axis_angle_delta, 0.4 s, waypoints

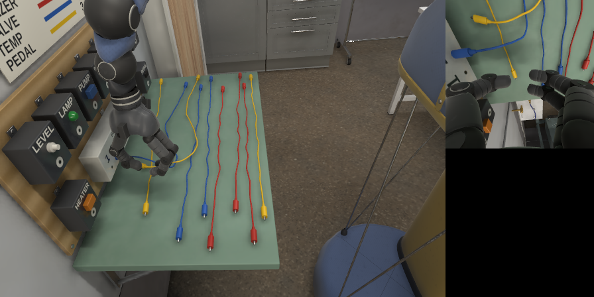R 787 46 910, 0 13 -99, -98 19 2, 30, tips 0 -27 159, 15 25 160, -15 25 160. Base. Camera 534 523 1410, 10 -73 -67, -99 -4 -9

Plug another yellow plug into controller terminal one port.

position: 0.2 2.2 -3.6; rotation: -0.04 -0.06 1.00 17.2; thumb: 0.0 0.0 0.0; index: 0.0 0.0 0.0; middle: 0.0 0.0 0.0
base: 0.0 0.0 0.0
